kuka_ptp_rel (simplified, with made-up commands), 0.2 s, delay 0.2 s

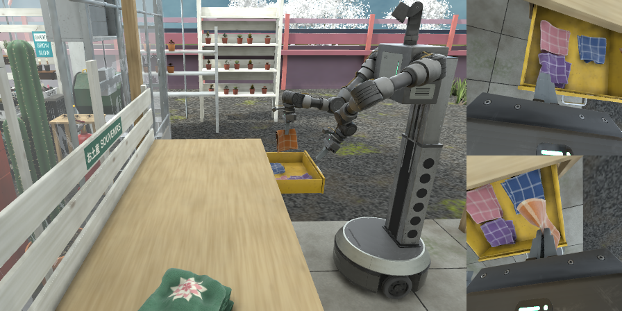R joints 39 -10 6 67 -42 -108 -138, 624 -144 906, 4 0 -100, 0 -100 0, 3. L joints 77 24 -124 110 -38 -58 -21, 509 153 859, 58 -8 -81, -5 -100 7, 0. Torso joints 838. Base. Camera 1022 1750 1486, -4 -93 -36, -100 4 0

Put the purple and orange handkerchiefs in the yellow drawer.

R: PTP_REL {A1 -1.72, A2 -0.56, A3 -2.50, A4 0.64, A5 0.09, A6 1.85, A7 2.19}
R: GRIP(5.8)
L: PTP_REL {A1 0.00, A2 0.00, A3 -0.01, A4 -0.05, A5 0.05, A6 0.05, A7 -0.05}
